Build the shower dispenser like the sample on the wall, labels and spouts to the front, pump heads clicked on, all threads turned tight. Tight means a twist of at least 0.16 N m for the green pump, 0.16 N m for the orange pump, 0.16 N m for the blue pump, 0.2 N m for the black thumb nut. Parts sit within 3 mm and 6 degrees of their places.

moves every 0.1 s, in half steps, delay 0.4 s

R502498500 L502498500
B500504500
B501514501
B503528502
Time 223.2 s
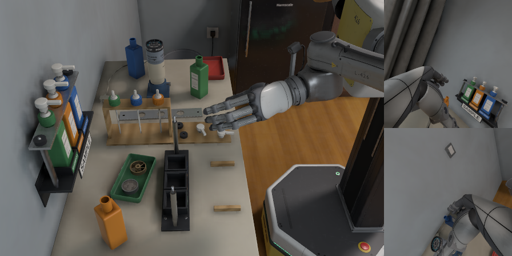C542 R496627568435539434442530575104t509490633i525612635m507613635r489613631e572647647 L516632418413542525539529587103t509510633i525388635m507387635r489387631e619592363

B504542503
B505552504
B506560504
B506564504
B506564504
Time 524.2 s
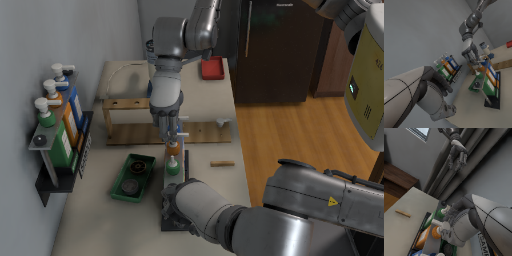C542 R487658426500600498483498401016t516536633i525568635m507567634r488547560e530585528 L498644354469591529565542437029t515472634i526427635m507426635r489457571e612595305

R502530502t502538481m500481491
R500532502t505538481i497479492
Rt505538482m500482492
R502526504t505538482i496480493
R502516504t505538482i496481493m499483492
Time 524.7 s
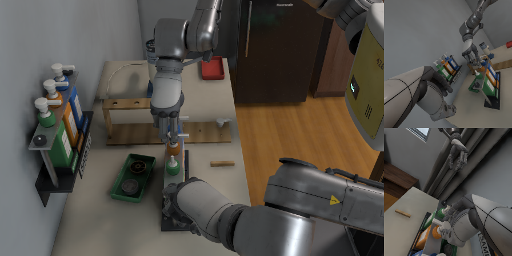C542 R488659426499600497483497401014t516536633i526567635m505566634r488547560e530586528 L498644354469591529565542437029t515472634i526427635m507426635r489457571e612595305

R502506502t504537482
R502500502t504536483
R502496504t504536483
R504492504t504536483i497481493
R504492504t504535484m500484493
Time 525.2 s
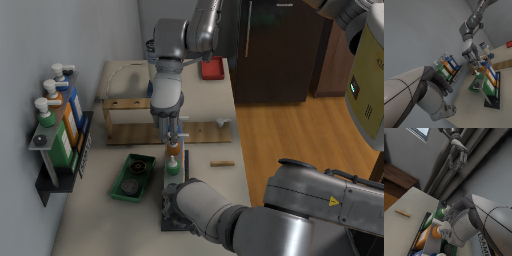C542 R487659426499600497483497401015t516536633i526567635m505566634r488547560e530587528 L498644354469591529566542437029t515472634i526427635m507426635r489457571e612595305

Rt504534484i496482493
Rt504533485i496483494
Rt504531486i496484494m501485493
R502494502t504531487
Rt502516495i499492498m500492497
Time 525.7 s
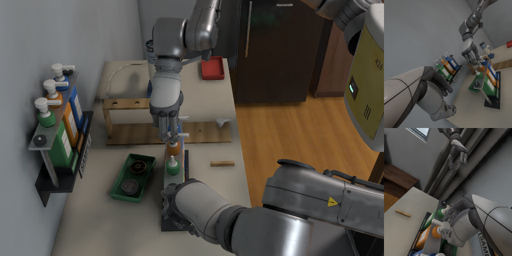C542 R487658426500600498483498401014t516536633i527567635m505566634r488547560e530586528 L497644353469591529566542437029t515472634i526427635m507426635r489457571e613595305

Rt500501500i501500500m499499500
Rt500500499m499500500
Ri500501500m499501500
Rt500500499
Ri499501500m500501499
Rt499496500i499505499m500505499
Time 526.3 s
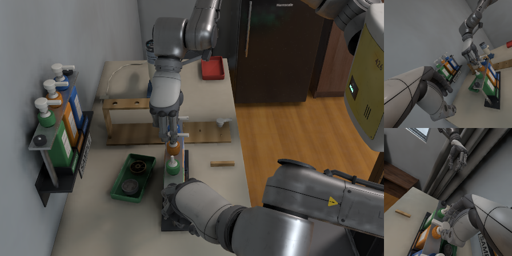C542 R487658426500600498483498401018t516534634i527569635m506567635r488547560e530586528 L498644354469591529565542437029t515472634i526427635m507426635r489457571e613595305

Rt498490501i499509500m501509500r500498505
Rt499492501r500499505
Ri500503501r501499506
Rm501501500r501499506
Ri500499500
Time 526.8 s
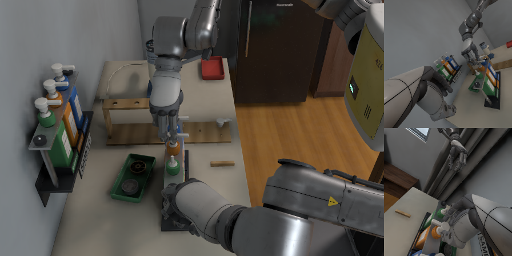C542 R487658426500600498483498401028t515529633i526574635m505573635r488546561e530586528 L498644354469591529565542437029t515472634i526427635m507426635r489457571e612595305

R502486502r500498504e500496494
R502466502r500499502e504488496
R516458514500498500500e510482512
R538468533500494500500e516482536
R557490557500490500500e519490558
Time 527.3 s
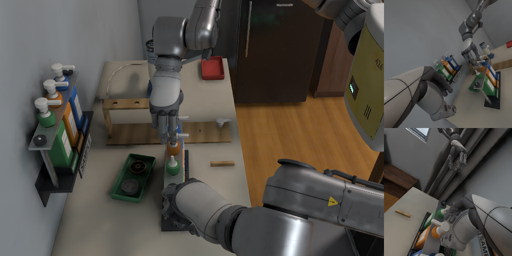C542 R487658426500600498483498401036t514524634i526577636m507577635r489544570e530585528 L498644354469591529565542437029t515472634i526427635m507426635r489457571e612595305

R569514575500486500500e521502576
R569534585500482500500e521518584
R563546587500480498500e519530582
R555556589500478498500e517542578
R549562589500478498500e517548576
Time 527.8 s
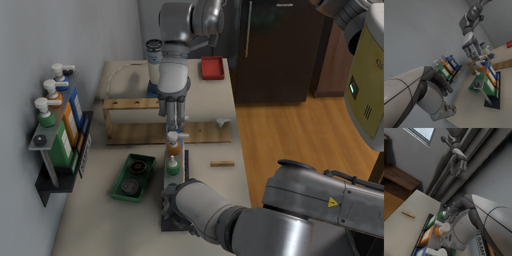C542 R495652434499600498488498401036t514524634i526577636m507577635r489543571e535581540 L498644354469591529565542437029t515472634i526427635m507426635r489457571e612595305

R543568589500480498500e519552574
R539572589500480498500e519554566
R535574588502480498500
R533572588502480500500
R529572586500482500500
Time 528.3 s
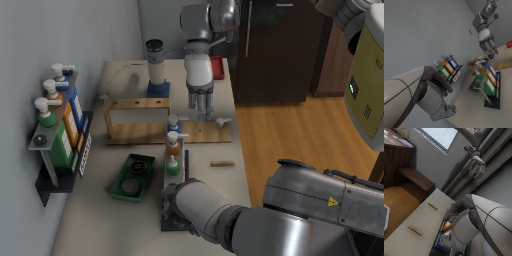C542 R510665456500600497506497400036t514524634i526577636m507577635r489543571e541590561 L498644354469591529565542437029t515472634i526427635m507426635r489457571e612595305

R529572586500484500500e529548550
R525562578500486498500e527536540
R521546560
R513528536502496500500
R508512516
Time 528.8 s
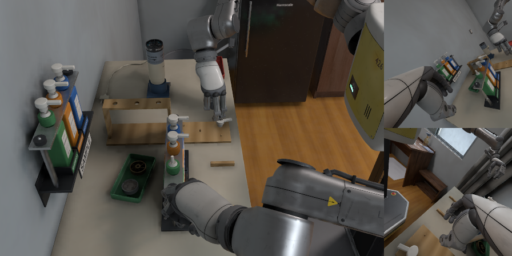C542 R518686481500600497524497403036t514524634i526577636m507577635r489543571e549603577 L498644354469591529565542437029t515472634i526427635m507426635r489457571e612595305

hold
hold
hold
R500516502
R500532502500502498500
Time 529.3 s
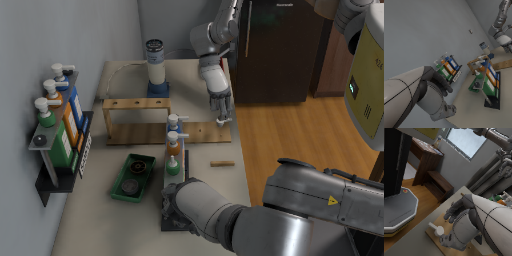C542 R521693490500600497528497404036t514524634i526577636m507577635r489543571e553607582 L498644354469591529565542437029t515472634i526427635m507426635r489457571e612595305

R500540500
R500534500
R502520502
hold
hold
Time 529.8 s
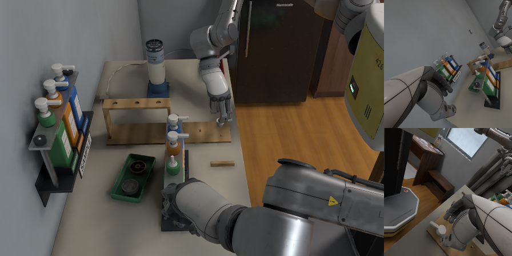C542 R521697490501600498527497404036t514524634i526577636m507577635r489543571e551610581 L498644354469591529565542437029t515472634i526427635m507426635r489457571e612595305

hold
Rt500501500i500497499m500499500
Rt501504501i500494500m500495501
Rt501507500i500491500m500492500
Rt502510500i500491500m500490500
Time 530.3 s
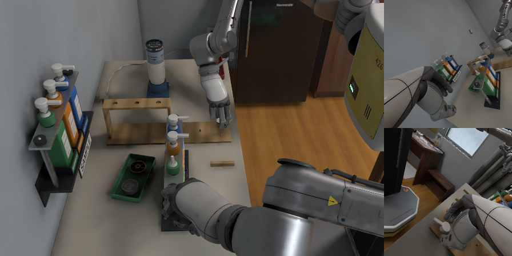C542 R521701490501600498527497404036t514524634i526577636m507577635r489543571e550611581 L498644354469591529565542437029t515472634i526427635m507426635r489457571e612595305

Rt501505500i500495500m500495500
Rt500500501i500499500m500496500
Rt500508497i499495498m500496498r500500499
Rt502520493i498490497m499492496r500500497
R502496500t502524491i498489496m499491495
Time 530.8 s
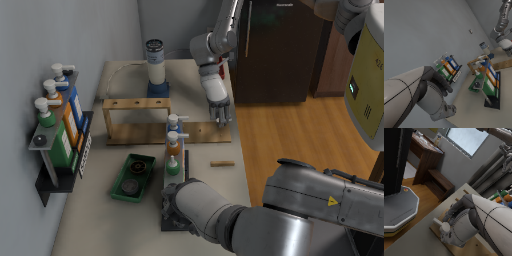C542 R521701489501600498527497404020t515531635i526568636m507568636r489543571e550611581 L498644354469591529565542437029t515472634i526427635m507426635r489457571e612595305

R502478500t502522492r500500497
R500456496t502522493i498487496m500489496r500500497e504478500
R492440476t502522493i498486496r500500497e492468486
R485432450500502500500t502523492r500500497e476466468
R477428430500506500500t502524491i498486495m500489495r500501497e467464454
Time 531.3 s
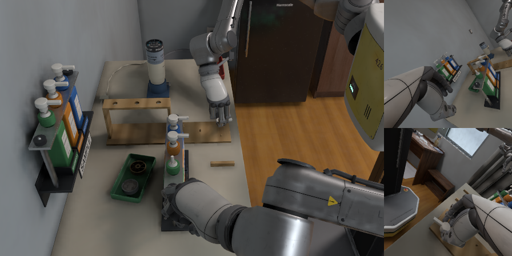C542 R521700489501600497527497404016t516534633i525567635m506566634r489543568e551611581 L497644354469591529566542437029t515472634i526427635m507426635r489457571e612595305

R473424420500508500500t502525491r500501497
R471422416500510500500t502525491r500501497
R471422414500510500500t502526490i498486495r500501498
R471424414498510500500t502526490e465462432
R471426414498510502500t502526490r500502499e469460430
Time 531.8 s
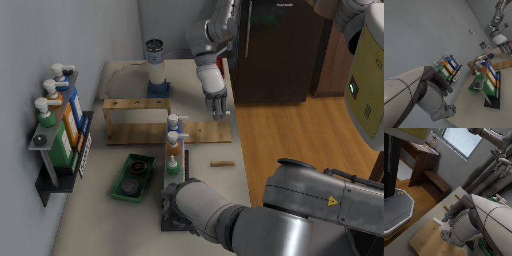C542 R516682476501600498524498403016t516534634i525566635m507566635r489544563e546601573 L497644354469591529566542437029t515472634i526427635m507426635r489457571e612595305

R469428414498510502500t502526491e471464426
R467430412500510502500t502525491e471470420
R465434408498510500500t502525491i497487495e473474416
R463440405498510500500t501523491m499490495e473478410
R459452403498510502500t501523492i498488496e473488404
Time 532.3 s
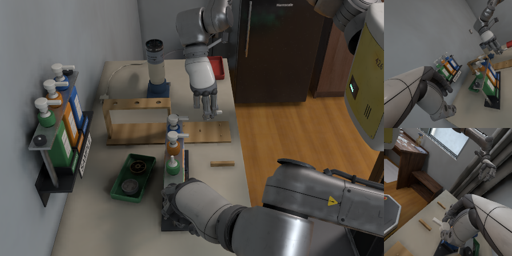C542 R508663453501600498515498401016t516534634i526566635m507566635r489547560e537591555 L498644354469591529566542437029t515472634i526427635m507426635r489457571e612595305

R455466401500510502500t501523492m499490496e473496398
R453490399500508502500t502525490i498486495m500489495e474512392
R453508403498508502500t502526490e475524394
R461522423t501525491
R473524448t501526491
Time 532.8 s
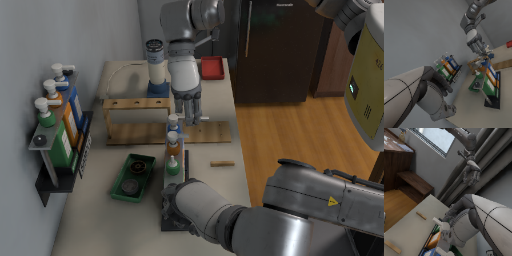C542 R497650428502600498506498400016t516534634i526566635m506565635r489547560e531586531 L498644354469591529566542437029t515472634i526427635m507426635r489457571e612595305

R486516478t501526491
Rt501525491
R502500504t501524491i497487495m499490495
R502500504500502502500t501523492m499490496
R502500502t501522492
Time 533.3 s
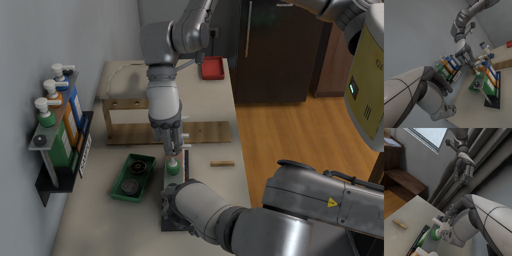C542 R488654410501600498503498400016t516534634i526566635m507566635r489547560e527592512 L497644353469591529565542437029t515472634i526427635m507426635r489457571e612595305

Rt501523492
Rt501524491
R502498502498498500500t501524491
R500502500t501524491
R500514500500498500500t501525491i498486495m499489495
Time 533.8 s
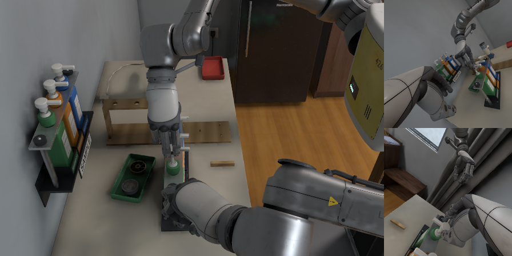C542 R488654410501600498502498400016t516534634i525566635m507566635r489547560e527591512 L498644353469591529565542437029t515472634i526427635m507426635r489457571e612595305

R502524500t501525491
R504518502t501525491
Rt501525491
Rt501524491
Rt501524491
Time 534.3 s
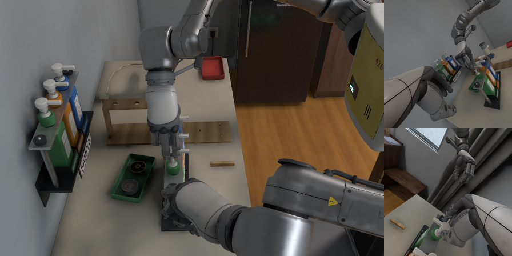C542 R488657409501600497504497400016t516534634i526566635m506566635r489547560e526594512 L498644354469591529565542437029t515472634i526427635m507426635r489457571e612595305

Rt501524491
Rt501524491
R502502502t501525491
R502508502t500525491
R502514502t500525491
R502520502t500525491e498508490
R502526502t500525491i497485495e496512490
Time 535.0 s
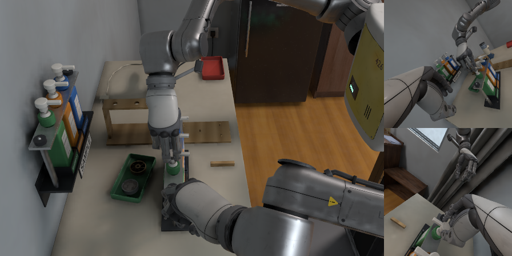C542 R488658409501600497504497400015t516534634i526566635m506565635r489547560e526594512 L498644354469591529565542437029t515472634i526427635m507426635r489457571e612595305

R502530502t500526490
R504532502t503527489i497486495m500489495
Rt503530488i497485494m500488494
R502524502t504534486i497483494m500486494
R504514502t505538482i496480492m500484493
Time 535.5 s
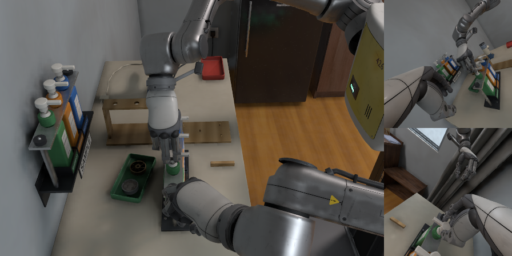C542 R488659409500600496503496400015t516534634i526566635m506565634r489547560e526594512 L498644354469591529565542437029t515472634i526427635m507426635r489457571e612595305

R504504502t505540481m500484492
R504496502t505539482m500484492
R504492502t505538482
R504490502t504535484i497481493m499485493
Rt503529489i498485495m499488495r499500499
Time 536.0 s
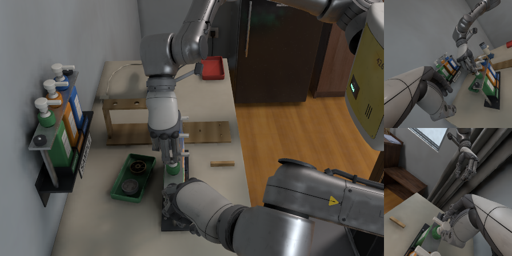C542 R488659409500600497503497400015t516534633i526566635m506564633r489547560e526595512 L498644354469591529565542437029t515472634i526427635m507426635r489457571e612595305

Rt502522493i498488496m500491496
Rt502522493
R504492502t502523492
Rt502522492r500500501
Rt501512497i499494498m500495498
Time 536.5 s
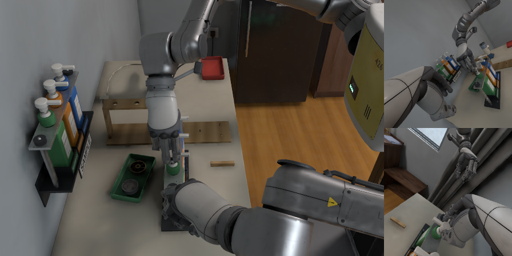C542 R488658409501600497504497400016t516534634i526566635m506565634r489547560e526594512 L497644353469591529565542437029t515472634i526427635m507426635r489457571e613595305

Rt500500501i501500500m500499500r500500499
Rt500499500i500501500m500501500r500500499
hold
Rt500500499i499501500m500501500
Ri500501500m500501500
Rt499496500i500505500m500505500r500500501
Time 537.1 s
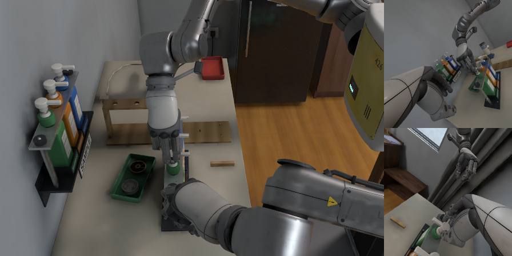C542 R488658409501600497504497400019t515531635i526567636m507565635r488547559e526594512 L497644354469591529565542437029t515472634i526427635m507426635r489457571e613595305

Rt499493500i500508500m500509500r500498505
Rt499491500i500510500m500511501r501497508
Rt498491500i500510500m500512501r501498508
Rt499493500i500507500r500499506
Rm500505500r500500504
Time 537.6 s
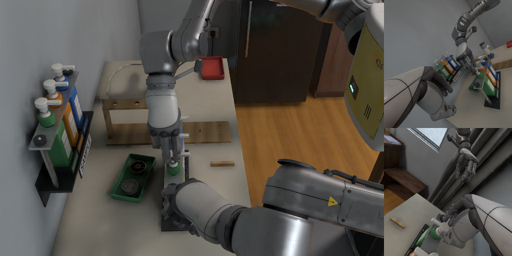C542 R488658409501600497504497400025t515529634i526571636m507569635r488547560e526594512 L498644354469591529565542437029t515472634i526427635m507426635r489457571e612595305

hold
hold
R502486502
R502468502
R504456516e506480506
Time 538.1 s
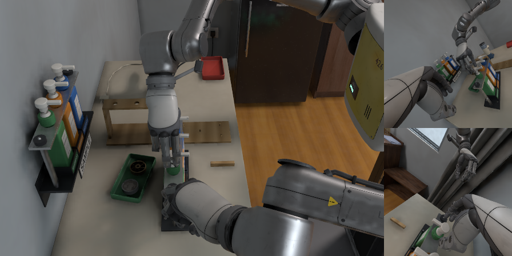C542 R488658409501600497504497400049t513518634i526583636m507584636r489544571e526594512 L498644354469591529565542437029t515472634i526427635m507426635r489457571e612595305

R505458540498502500500e510476532
R505466568494506500500e511480566
R505474596490510500500e515486598
R506482610488514500500e522490616
R508488614486514500500e530496618
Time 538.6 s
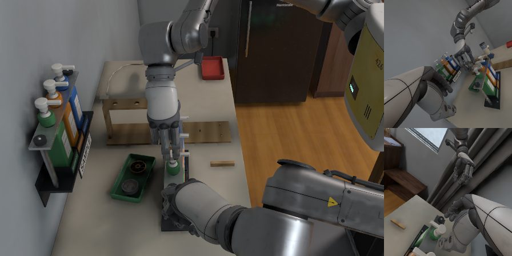C542 R488651412500600497503497400049t513518634i526583636m507584636r489544571e527590515 L498644353469591529565542437029t515472634i526427635m507426635r489457571e612595305

R508490614486514500500e536500615
R508492614486514500500
R508494612488516502500
R508494612488516502500e553512601
R508494612486514502500e559514597
